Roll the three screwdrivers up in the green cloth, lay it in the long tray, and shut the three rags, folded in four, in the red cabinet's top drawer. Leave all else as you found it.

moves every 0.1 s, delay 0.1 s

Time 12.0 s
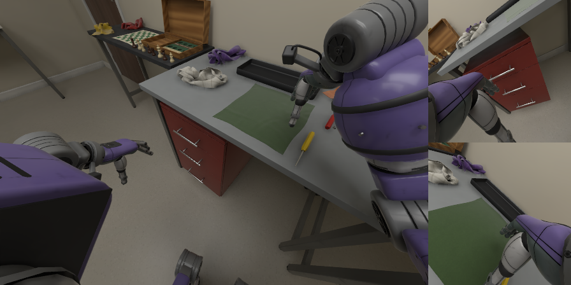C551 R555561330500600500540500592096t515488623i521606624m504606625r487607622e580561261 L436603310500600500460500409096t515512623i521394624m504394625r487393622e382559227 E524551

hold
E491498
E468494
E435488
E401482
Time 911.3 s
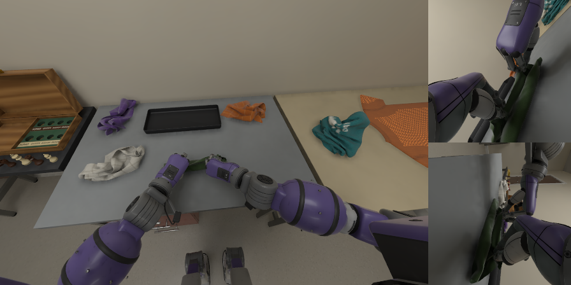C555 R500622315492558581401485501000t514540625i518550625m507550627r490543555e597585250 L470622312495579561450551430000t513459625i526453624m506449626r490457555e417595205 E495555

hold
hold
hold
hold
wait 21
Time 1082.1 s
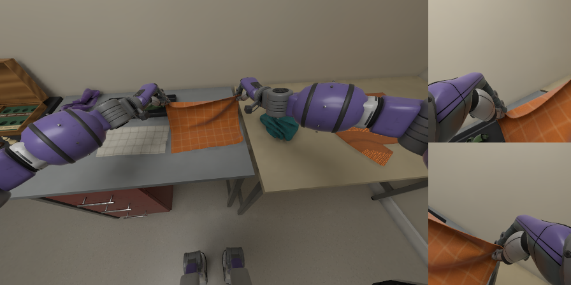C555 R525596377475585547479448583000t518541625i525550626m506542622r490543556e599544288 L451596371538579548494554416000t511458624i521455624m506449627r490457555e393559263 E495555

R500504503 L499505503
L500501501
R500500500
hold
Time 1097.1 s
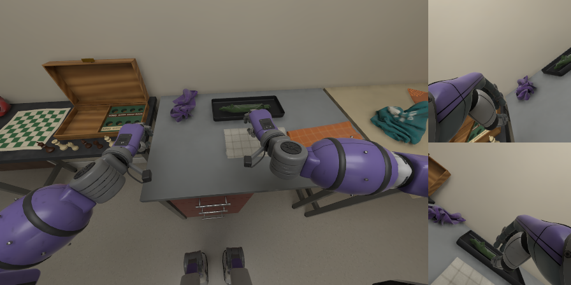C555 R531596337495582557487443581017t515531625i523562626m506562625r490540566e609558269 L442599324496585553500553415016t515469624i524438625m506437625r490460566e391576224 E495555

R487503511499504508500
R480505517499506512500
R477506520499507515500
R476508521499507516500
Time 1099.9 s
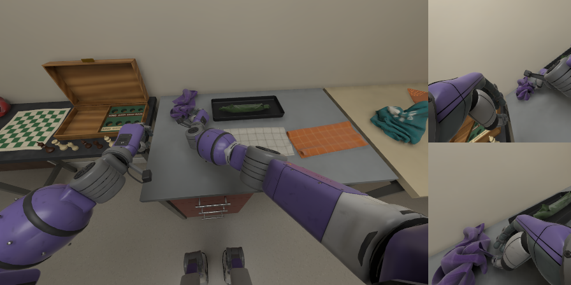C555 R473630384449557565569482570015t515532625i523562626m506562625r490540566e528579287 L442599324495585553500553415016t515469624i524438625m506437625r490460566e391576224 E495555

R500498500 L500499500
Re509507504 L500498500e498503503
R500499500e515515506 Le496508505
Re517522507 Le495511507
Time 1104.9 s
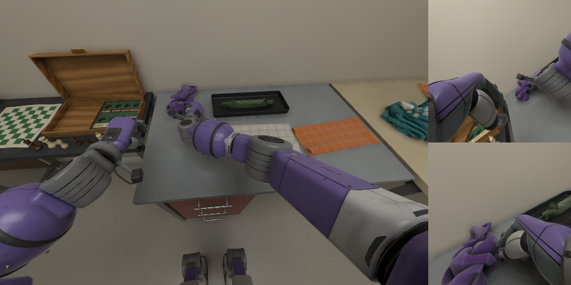C555 R468618383449557565569482570000t513545625i524549625m505553626r490541557e530573291 L442588320495585553500553415016t515469624i524438625m506437625r490460566e388572224 E495555

hold
R500499500t503518494m500491496r500501499
R501497499t503519493i496490496r500501500
R502494498m499490495
R503491496t503520493
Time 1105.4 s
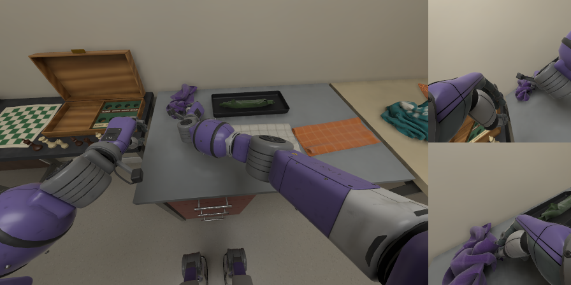C555 R468617383449557565569482570000t514545625i525551626m507553626r490543556e531573291 L442588320495585553500553415016t515469624i524438625m506437625r490460566e388572224 E495555

R504490495t503520492i496488495
R504489495t504521492m500490495
R505489495e514498504
R505488494t503522491m500489494e514497504
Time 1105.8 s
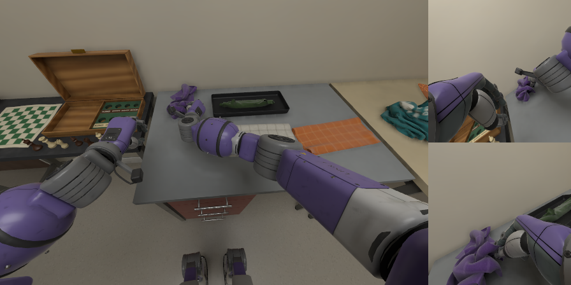C555 R470613380449557565569482570000t514545625i525550626m506553626r490543556e536573292 L442588320496585553500553415016t515469624i524438625m506437625r490460566e388572224 E495555

R505487493m499489494e514498503
R505487493t503523491i495487495e514499502
R505486492m498488494
R506484491t503524490
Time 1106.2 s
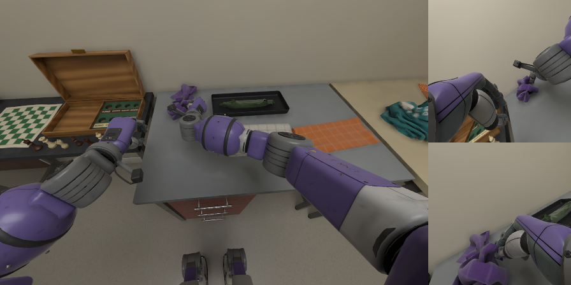C555 R472607378449557565569482570000t514545625i525550626m506553626r490543556e542573293 L442588320496585553500553415016t515469624i524438625m506437625r490460566e388572224 E495555

R506484490t504525489i496486494
R506483490t504526489m500488493
R507482489
R507481488t504526489e515496503
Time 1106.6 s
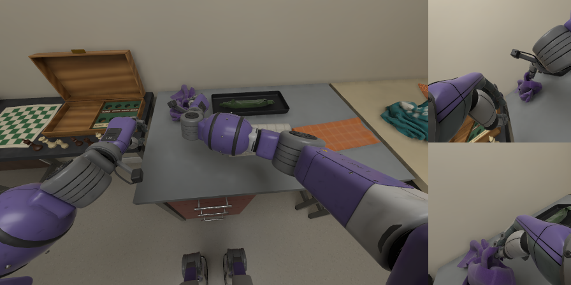C555 R474600373449557565569482570000t514545625i527548625m506553626r490543556e548573293 L442588320496585553500553415016t515469624i524438625m506437625r490460566e388572224 E495555

R507484490t504528488i493488495m498486493e513495503
R505487492t504530486i492487494m498485492
R502491495t505531485
Rm502485492
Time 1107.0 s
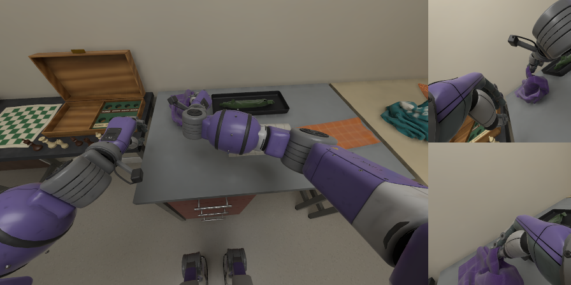C555 R477594369449557565569482570000t512546625i527548625m504553626r490543556e554571294 L442588320495585553500553415016t515469624i524438625m506437625r490460566e388572224 E495555

R500499500i492487494
hold
hold
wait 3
R499496500e496511490 L500496500e505504496
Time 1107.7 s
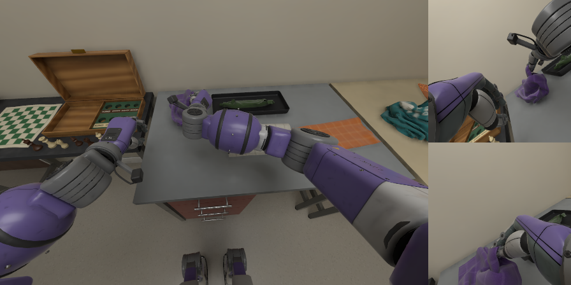C555 R477593369449557565569482570000t514546625i527548625m506553626r490543556e554571294 L442588320495585553500553415016t515469624i524438625m506437625r490460566e388572224 E495555

R499486500e486523472 L500487500501500500500e515509490
R500476501501500500500e477524459 L500478500e523508487
R501471501e469515455 L500473500501500500500e525504488
R501473500e464506456 L500473500e526501491
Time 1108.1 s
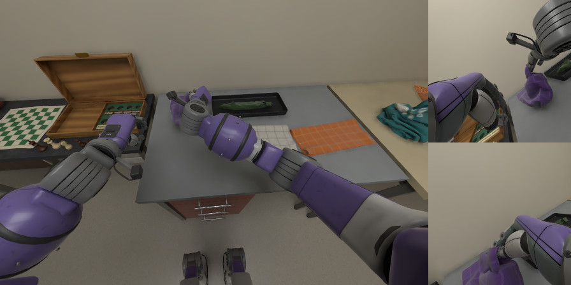C555 R477591371449557565568481571000t514546625i527548625m506553626r490543556e549583287 L442586322496584554500554416016t515469624i524438625m506437625r490460566e393580223 E495555

R500478500e463497459 L500476500e525498491
R500487499e464490462 L500485500e525496489
R500497498500501500500e465489463 L500495499499500500500e525498487
R500506498e473495473 L500502499e518503491
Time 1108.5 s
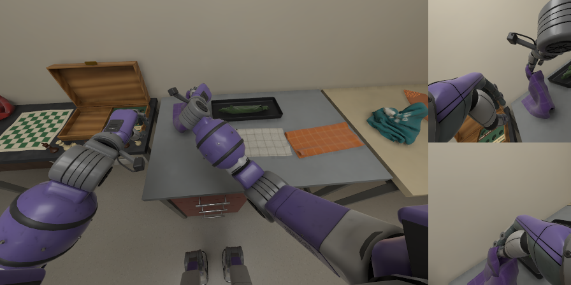C555 R477592376449557565568481570000t514546625i527548625m506553626r490543556e533593275 L442588327496584554500554416016t515469624i524438625m506437625r490460566e403590223 E495555

Re486501487 L500503499499500500500e509504497
R500502500500500500500 L500501500e502503501
Le500500502
hold
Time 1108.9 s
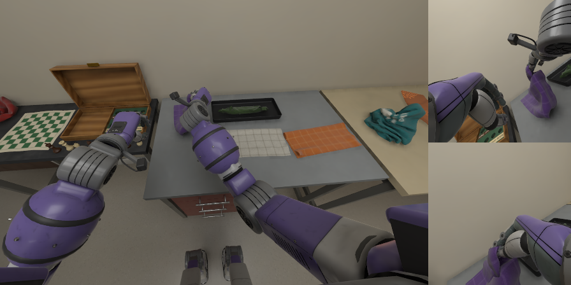C555 R477596377449557564569482570000t514546625i527548625m506553626r490543556e526593268 L442591328496585553500553415016t515469624i524438625m506437625r490460566e408592222 E495555

hold
hold
hold
R499492498501498498500e507499505 L499499500499500496500t500503500i500496500m500497500
R497485495502496495500e515498510 L497498501498501491500t500505500i500495500m500496500
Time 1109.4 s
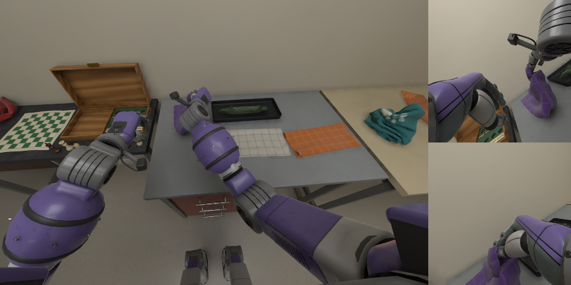C555 R477596377449557564569482570000t514546625i527548625m506553626r490543556e526593269 L442590328496585553500553415016t515469624i524438625m506437625r490460566e408592222 E495555

R496479493503494492500e520497514 L495497502497502487500
R496476492503492491500e522496516 L494497502497502485500
R497474491503491490500e523494518 L494496502497502484500
R498474491503492490500e523491519 L495496502497503483500
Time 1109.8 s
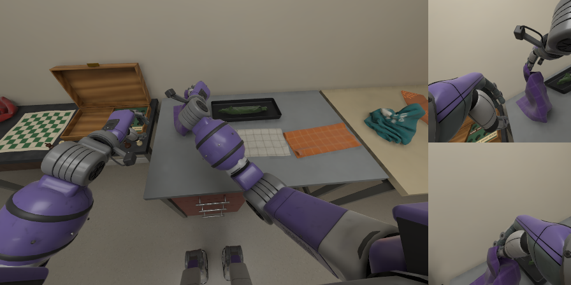C555 R475588374450560563561472575000t514547625i527549625m506553626r490543556e534592274 L440590328512586549507549413025t515474624i524433625m506433625r490460566e404589221 E495555

R499474491504492490500e523488520 L495496503496503483500
R499474491504491490500e523486520 L496496503496502483500
R500474491503491489500e520487518 L497496503497502483500
R501475491503490489500e516488514 L498496502497502484500
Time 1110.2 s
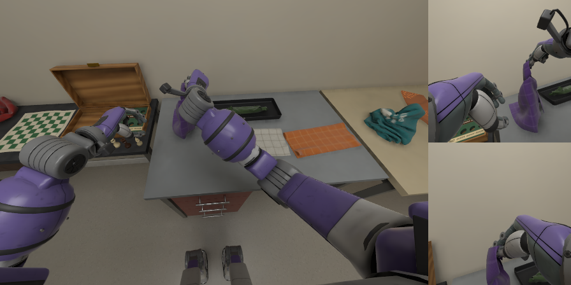C555 R475577370452564560546460579000t515547625i527549625m506553626r490543556e544588282 L439588329535583544515541410025t515474624i524433625m506433625r490460566e399585221 E495555

R501474491504490489500e515488513 L497495503496502483500
R502474490504490488500 L497495503496502483500
R503476490504490488500 L497496504496502483500
R503474490504490488500 L498496503496502483500
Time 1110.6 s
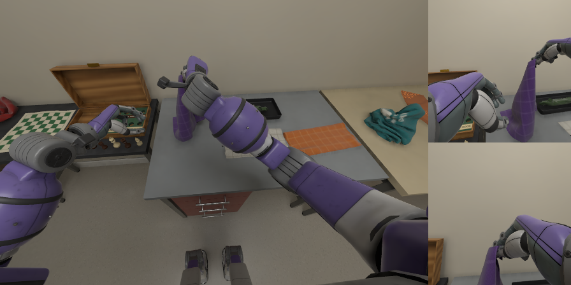C555 R475567366455569557527450582000t515547624i527549625m506553626r490543556e550582288 L439586330556574538521531407025t515474624i524433625m506433625r490460566e396582221 E495555

R504475490504490488500 L498496503496502484500
R504475490504490489500e512487510 L498496503497502484500
R505475489504490488500 L498496504497501483500
R505476488504490488500 L498497504496501483500
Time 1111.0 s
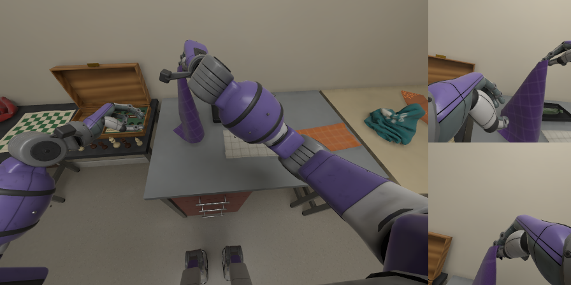C555 R477556361459573555506442581000t515547624i527549625m507553626r490543556e556576292 L439584331573560532524520405025t515474624i524433625m506433625r490460566e394580222 E495555

R506475486504489488500 L500497504496502484500
R507475486504489487500 L501497505497502485500
R508475485504489487500 L503498505497502485500
R509476485504489488500 L504499505497502485500
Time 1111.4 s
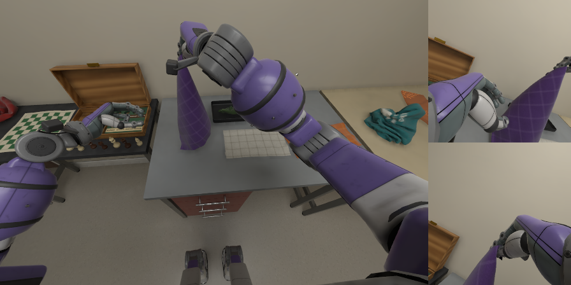C555 R480546355465576554482438576000t515547624i527549625m507553626r490543556e562569297 L439581333586543527526509404025t515474624i524433625m506433625r490460566e396582224 E495555

R508481487504491490500 L503499504497501487500
R506486491503494492500 L503499503498501491500
R503493495501497496500
L500500500500500499500
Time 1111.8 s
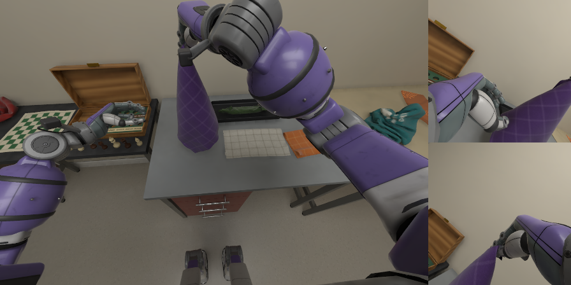C555 R483538350470578555464438569000t515548624i528549625m506553626r490543556e567561300 L441580334593527524525501403025t515474624i524433625m506433625r490460566e399585226 E495555

hold
L500500500
hold
hold
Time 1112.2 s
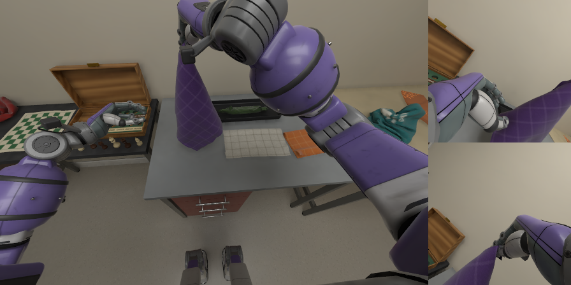C555 R483538350470579554462438569000t515548624i528549625m506553626r490543556e567560300 L441580334594526524524500403025t515474624i524433625m506433625r490460566e399585226 E495555

hold
hold
hold
hold
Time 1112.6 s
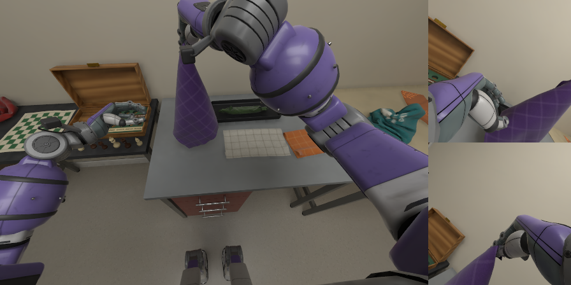C555 R483538350470579554463438569000t515548624i528549625m506553626r490543556e567560300 L441580334594526524525500403025t515474624i524433625m506433625r490460566e399585226 E495555

R500499500
hold
hold
hold
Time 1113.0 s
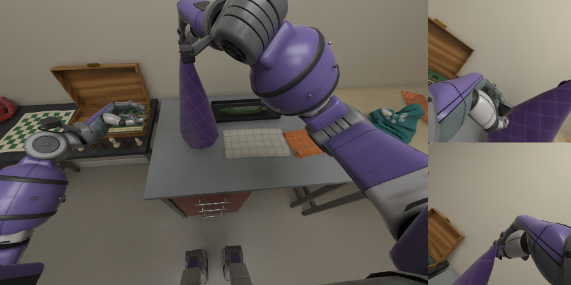C555 R483537350470579554463438569000t515548624i528549625m506553626r490543556e567560300 L441580334594526524525501403025t515474624i524433625m506433625r490460566e399585226 E495555

hold
hold
hold
hold
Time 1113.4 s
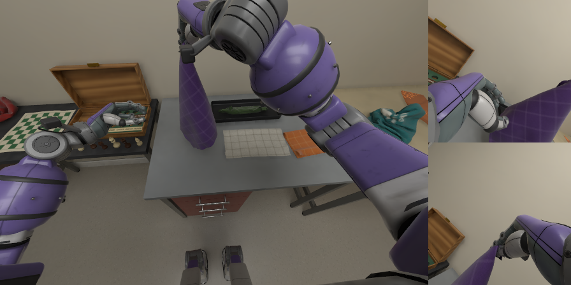C555 R483537350470579554463438569000t515548624i528549625m506553626r490543556e567560301 L441580334594526524525501403025t515474624i524433625m506433625r490460566e399585226 E495555

hold
hold
hold
hold
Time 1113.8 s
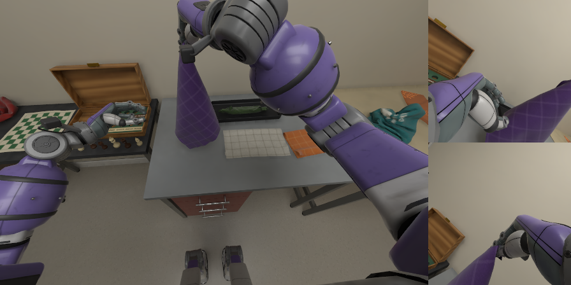C555 R483537350470579554463438569000t515548624i528549625m506553626r490543556e567560301 L441580334594526524525500403025t515474624i524433625m506433625r490460566e399585226 E495555

hold
hold
hold
hold
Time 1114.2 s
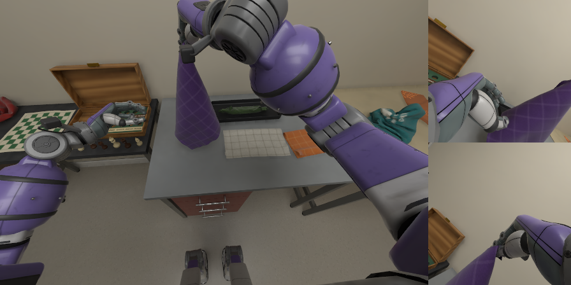C555 R483537350470579554463438569000t515548624i528549625m506553626r490543556e567560301 L441580334594526524525501403025t515474624i524433625m506433625r490460566e399585226 E495555

hold
hold
hold
hold
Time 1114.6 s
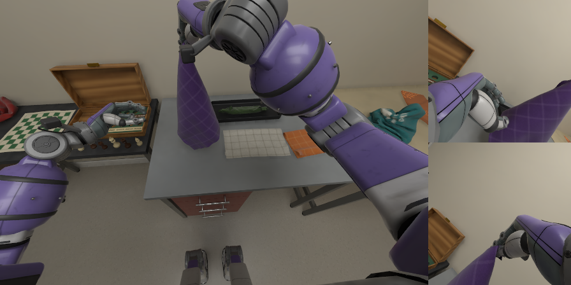C555 R483537350470579554463438569000t515548624i528549625m506553626r490543556e567560300 L441580334594526524525501403025t515474624i524433625m506433625r490460566e399585226 E495555

hold
hold
hold
hold
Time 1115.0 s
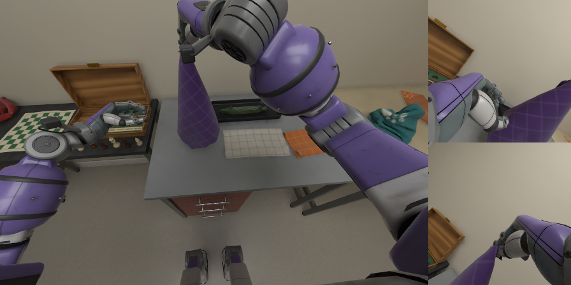C555 R483537350470579554463438569000t515548624i528549625m506553626r490543556e567560300 L441580334594526524525501403025t515474624i524433625m506433625r490460566e399585226 E495555

hold
hold
hold
hold
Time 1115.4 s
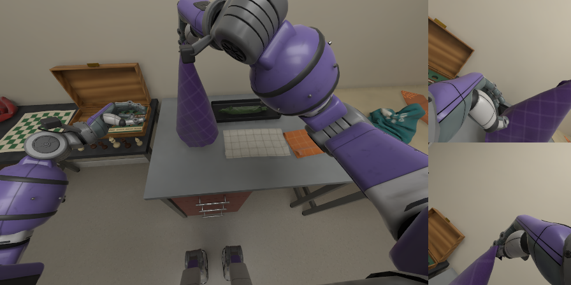C555 R483537350470579554463438569000t515548624i528549625m506553626r490543556e567560300 L441580334594526524525501403025t515474624i524433625m506433625r490460566e399585226 E495555

hold
hold
hold
hold
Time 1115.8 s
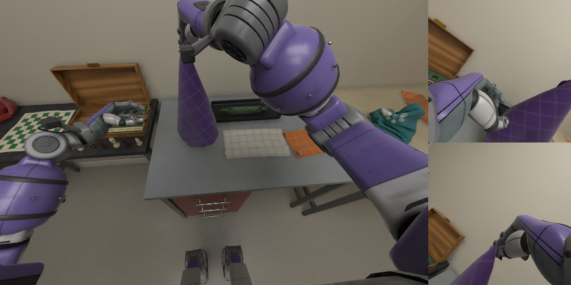C555 R483537350470579554463438569000t515548624i528549625m506553626r490543556e567560300 L441580334594526524525501403025t515474624i524433625m506433625r490460566e399585226 E495555

hold
hold
hold
hold
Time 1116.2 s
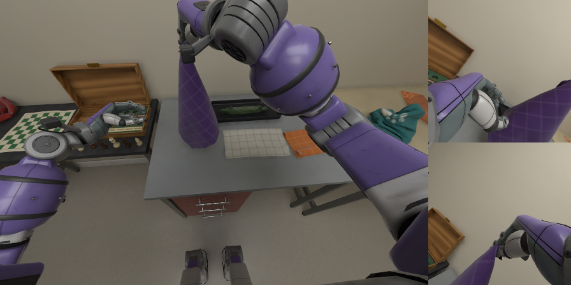C555 R483537350470579554463438569000t515548624i528549625m506553626r490543556e567560300 L441580334594526524525501403025t515474624i524433625m506433625r490460566e399585226 E495555

hold
hold
hold
hold
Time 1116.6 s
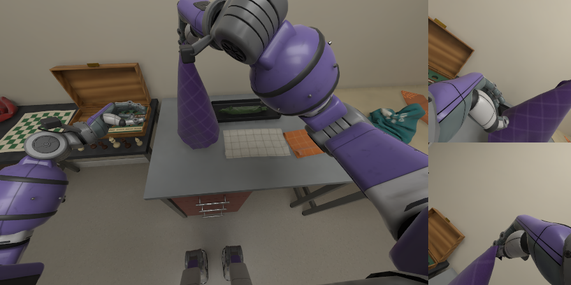C555 R483537350470579554463438569000t515548624i528549625m506553626r490543556e567560300 L441580334594526524525501403025t515474624i524433625m506433625r490460566e399585226 E495555

hold
hold
hold
hold
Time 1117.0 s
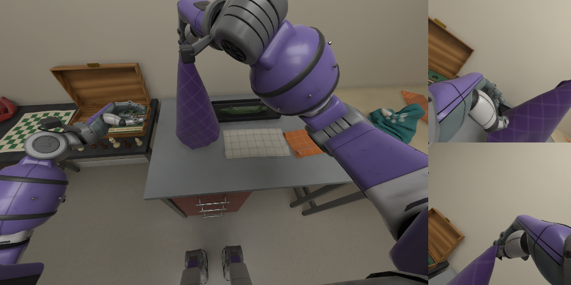C555 R483537350470579554463438569000t515548624i528549625m506553626r490543556e567560300 L441580334594526524525501403025t515474624i524433625m506433625r490460566e399585226 E495555

hold
hold
hold
hold
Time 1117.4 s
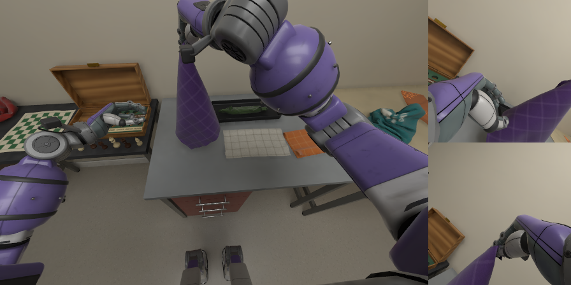C555 R483537350470579554463438569000t515548624i528549625m506553626r490543556e567560300 L441580334594526524525501403025t515474624i524433625m506433625r490460566e399585226 E495555

hold
hold
hold
hold
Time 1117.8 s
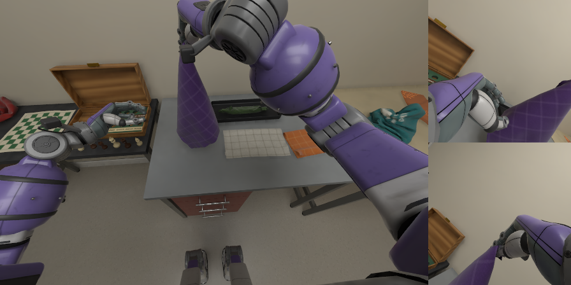C555 R483537350470579554463438569000t515548624i528549625m506553626r490543556e567560300 L441580334594526524525501403025t515474624i524433625m506433625r490460566e399585226 E495555

hold
hold
hold
R501500500500496500500
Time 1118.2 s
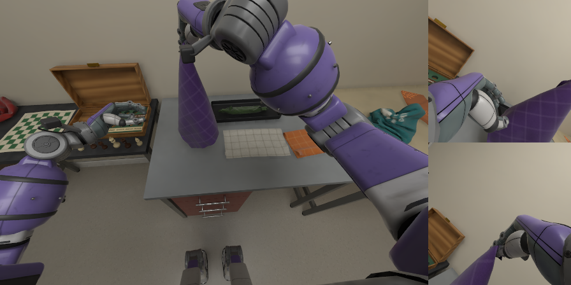C555 R483537350470579554463438569000t515548624i528549625m506553626r490543556e567560301 L441580334594526524525501403025t515474624i524433625m506433625r490460566e399585226 E495555

R501500499500492500500
R502500499500490500500e516496496
R502500498500488500500
R502500498500486500500
